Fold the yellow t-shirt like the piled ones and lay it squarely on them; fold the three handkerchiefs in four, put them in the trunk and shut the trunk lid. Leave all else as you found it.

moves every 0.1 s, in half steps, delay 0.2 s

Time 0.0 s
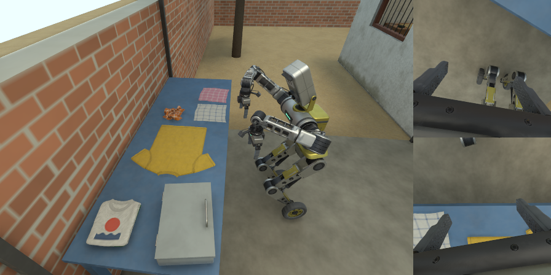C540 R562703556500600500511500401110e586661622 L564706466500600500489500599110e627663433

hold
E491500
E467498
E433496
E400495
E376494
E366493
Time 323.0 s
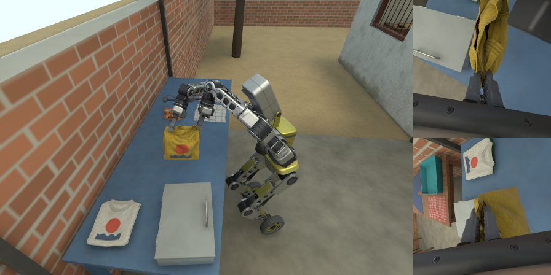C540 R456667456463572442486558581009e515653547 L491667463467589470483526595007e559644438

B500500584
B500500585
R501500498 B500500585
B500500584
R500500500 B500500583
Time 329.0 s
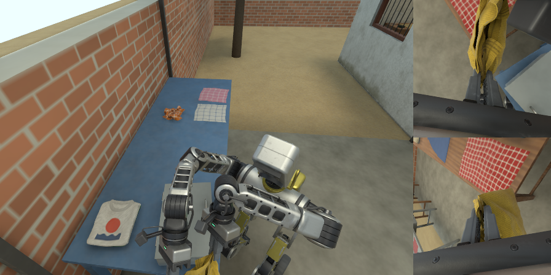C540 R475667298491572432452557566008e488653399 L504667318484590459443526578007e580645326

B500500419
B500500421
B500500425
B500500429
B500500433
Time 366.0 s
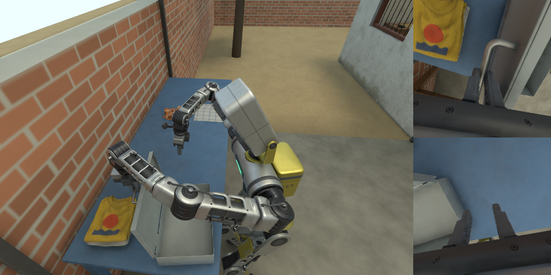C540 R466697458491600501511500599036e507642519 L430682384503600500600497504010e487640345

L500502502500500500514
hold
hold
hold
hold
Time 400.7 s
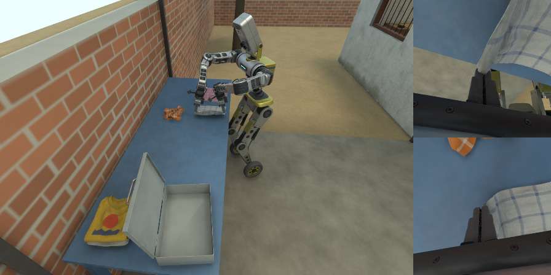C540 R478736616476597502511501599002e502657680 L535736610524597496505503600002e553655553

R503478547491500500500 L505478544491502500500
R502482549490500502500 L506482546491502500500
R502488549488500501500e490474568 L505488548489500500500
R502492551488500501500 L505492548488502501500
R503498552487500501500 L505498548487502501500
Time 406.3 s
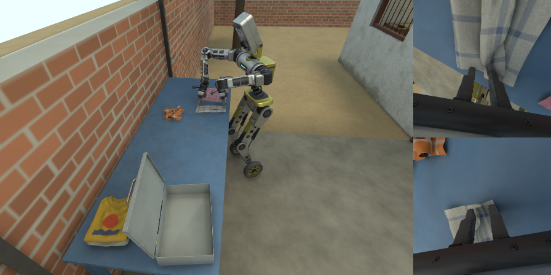C540 R481752659472589465510539591024e500664740 L539752651519589460511539591024e531675607

R505502537535500496500 L504502545532500497500e503508479
R503496532528500497500 L505498539528500497500
R502496521516500498500 L503496523518500499500
hold
L499500502
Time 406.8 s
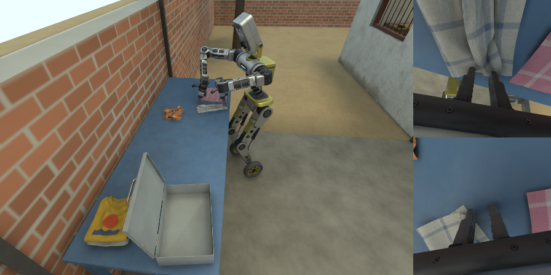C540 R482752669475597493511510599024e498661734 L540752662523597488511510599024e532678600

hold
R500500500
hold
hold
R499488502503500499500 L498488499503500499500
R500472504504500500500 L496470498
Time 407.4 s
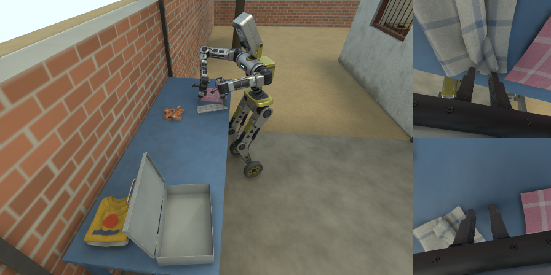C540 R482752670475597496511507599024e498661733 L541752664523597491511507599024e532678600

R501452507506500501500 L495452498505500498500
R501442512509500500500 L494444499509500500500
R500448509507500499500 L492450499507500499500
R502464505505500498500e504474502 L494464499504500500500
R500482504 L497480501
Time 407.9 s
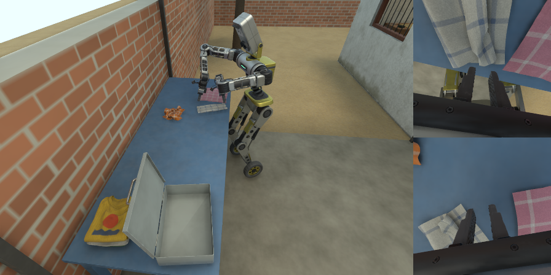C540 R482743672475597500511503599024e498655735 L539743663524597495511502599024e532674596

hold
R500500500
hold
R500500500500500500503
R500506496501496498500
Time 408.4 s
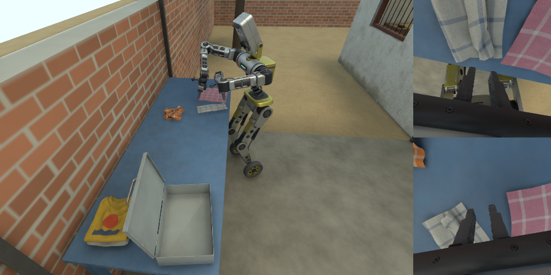C540 R482738672476597502511500599024e499652735 L539738663524597497511500599024e531672594

R498512490501492498500
R496518485500488496500
R495520481501484494500
R496524479501480494500
R497528477501476492500
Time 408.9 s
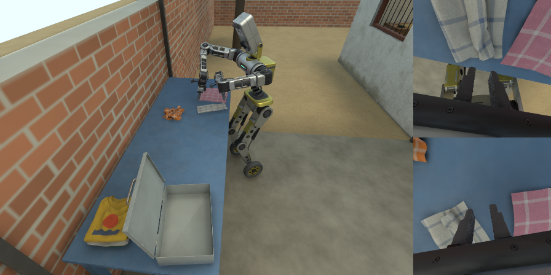C540 R482741670479598501504500600027e498653734 L539738663524597497511500599024e531672594

R495530476500476491500
R495530476500478491500
R494526478501480494500
R496522479501480494500
R498518484500484496500
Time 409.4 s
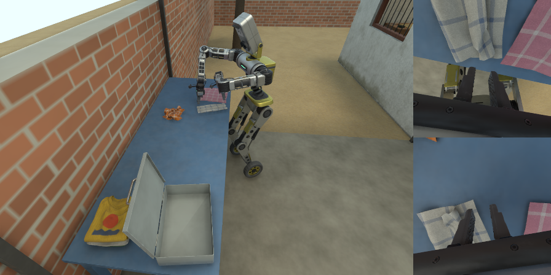C540 R481748664486599498484499599027e496658728 L539738663524597497511500599024e531672594

R499514488500490496500
R498516495
R499518497
R500516500
R500512500
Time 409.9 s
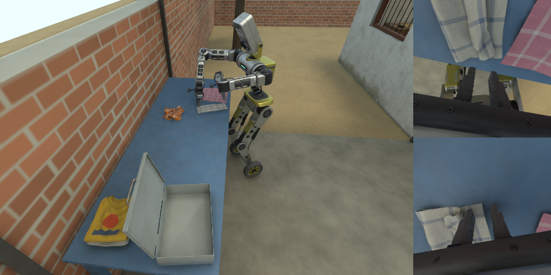C540 R480753660491600497474500596027e495662724 L539738663524597497511500599024e531672594

hold
hold
R500504500500500500473
R501504498
hold
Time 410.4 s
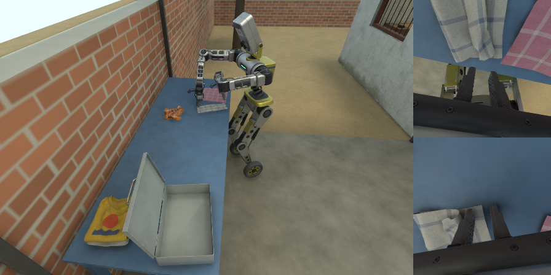C540 R480755660490599497474500596027e495663723 L539738663524597497511500599024e531672594

R503504499
R503504497
hold
hold
hold
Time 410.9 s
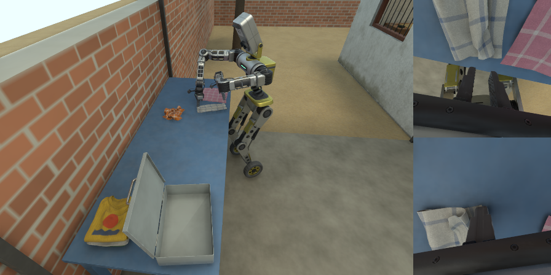C540 R480755660490599497474500596000e495663723 L539738663524597497511500599024e531672594

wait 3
R501498498
R503490499
R502478496e500480500 Le500500500
R502472495
R502480495
hold
hold
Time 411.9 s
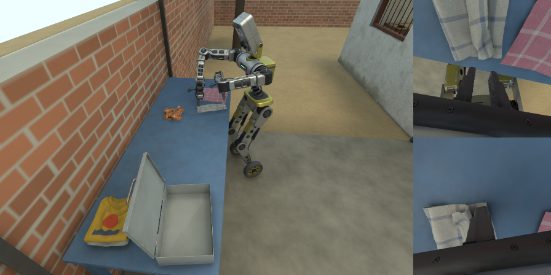C540 R481751659490599497474500596000e495660722 L539738663524597497511500599024e531672594

hold
R499500502500500500536
hold
R500500500
hold
hold
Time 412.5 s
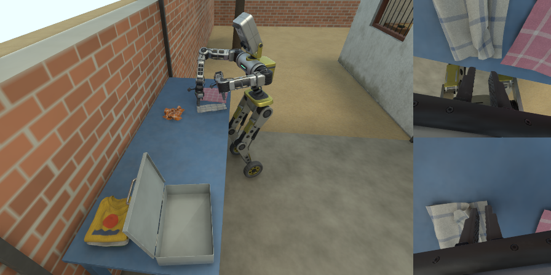C540 R481750659490599497474500596027e495660722 L539738663524597497511500599024e531672594

hold
R500504500
R500512500
R500518500
R500520500
R500518500
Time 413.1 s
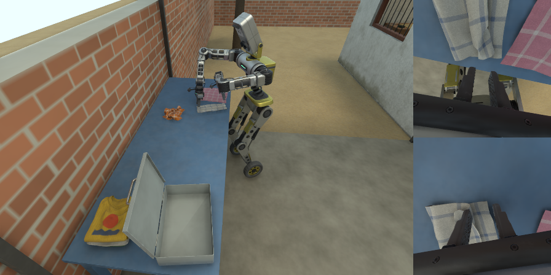C540 R481751659490599497474500596036e495660722 L539738663524597497511500599024e531672594

R500516500
R500510500
hold
hold
R500506500500500500464
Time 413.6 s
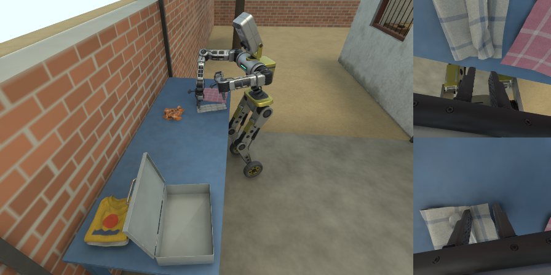C540 R481755658490599497474500596036e495663721 L539738663524597497511500599024e531672594

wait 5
R501506503
R502506501
hold
R502506501
hold
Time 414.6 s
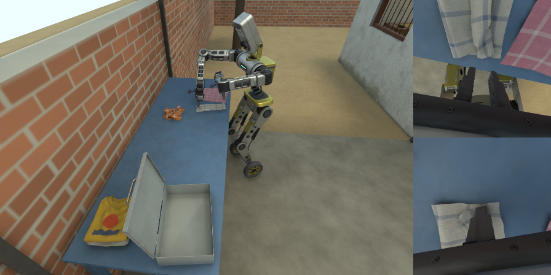C540 R481755658490599496474501596000e495663721 L539738663524597497511500599024e531672594

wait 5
R503500499
R503490499
R500476500
R500466500
R500476500
hold
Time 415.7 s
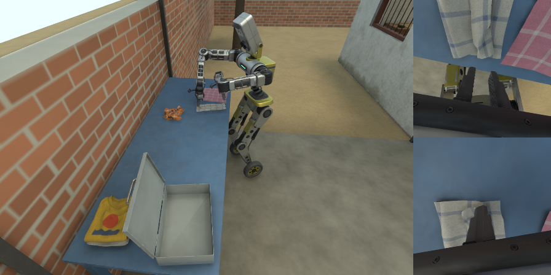C540 R481751658490599497473500596000e495661722 L539738663524597497511500599024e531672594

hold
hold
R500498489502502501536 L499504488501496503512
R501494474502506501500 L498510475502490505500
R501490457502510501500 L498516460503486508500
R501488448503512499500 L498520451504482511500
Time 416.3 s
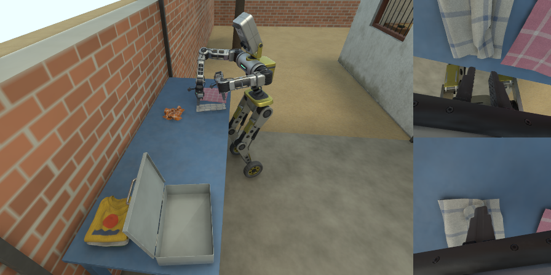C540 R481749657490599497474500597006e495660721 L539738663523597497510500599036e532672593

R501488444504514500500 L497522448503480512500e518496438
R501488444504514502500 L497522448501480512500e520496445
R502490455502510501500 L497518457502484510500e519496452
R500492470502508501500 L498512471501488507500e515502465
R501496483 L498506484e507500484
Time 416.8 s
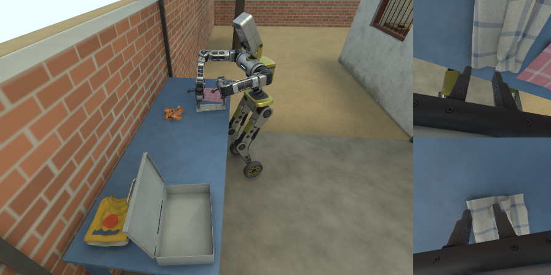C540 R481746644490599501485497599036e495660708 L538743650513599503494498600036e536672578

hold
L500500500500500500500
hold
R499504502500500500510 L499504502502500501510
R498520504502498496500 L497520507502498505500
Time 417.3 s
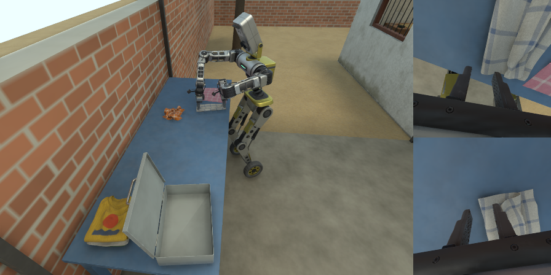C540 R482745639489599503489496599036e495660703 L538745646510599504489497599036e538672574

R499538506503496493500 L497538512501496507500
R498538504 L498538510502496505500
R500526500501498498500 L500526504
R501516498 L501516498
R500514500 L501512498
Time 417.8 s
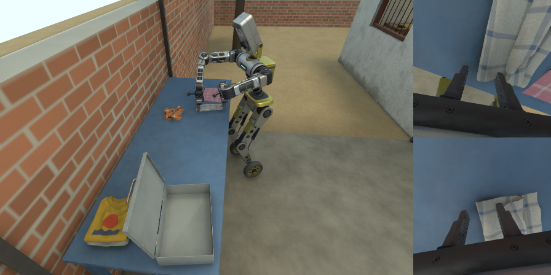C540 R481751640493600504487495599046e495664702 L537751648506600506487495599046e538676575

hold
L499502502
hold
L500500500
R500500500500500500460 L500500500500500500460
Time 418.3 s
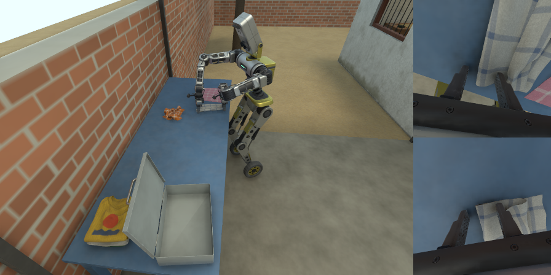C540 R481754640493600504486495599046e495666702 L537754648506600506487494599046e538678575

R501500498500500500460 L501500498500500500460
R502500496500500500465 L502500496500500500460
R502500496 L501500494
R500502496 L501504494
R500500496 L501504494
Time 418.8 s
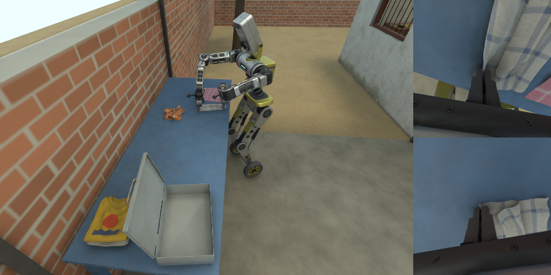C540 R482754640493600504486495599002e495666701 L537753647506600507487494599002e538677575

R500500496
L502502496498500499500
R501502498
L501504498
hold
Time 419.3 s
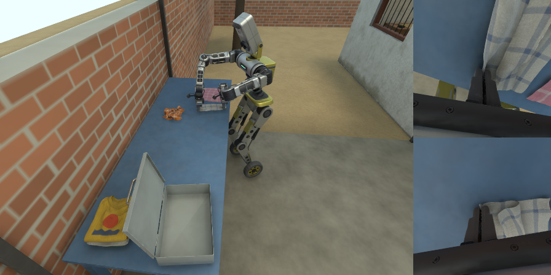C540 R481754639493600504486495599002e495666700 L537753646506600506486495599002e539677574

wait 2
R499492502 L500494500
R499482502498500499500 L500486500498500499500
R498472504e498474514 L500474504496500500500
R498464505496500500500 L499464506496500500500
R499458506494500499500 L499456508494500499500
R499454508 L499454508495500498500
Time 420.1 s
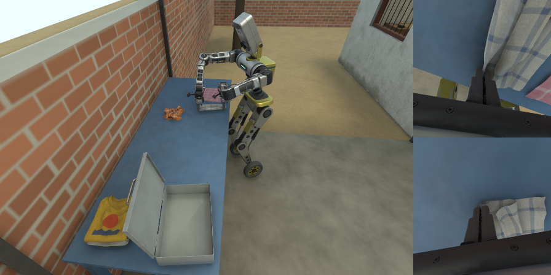C540 R481750639493600503486496599002e495664702 L537750647506600505486496599002e538676575

R499450508496500498500 L499452508496500498500
R499450508 L499452508
R498452510 L500452509e494466508
R498452510 L500452509
R499452508 L500452511
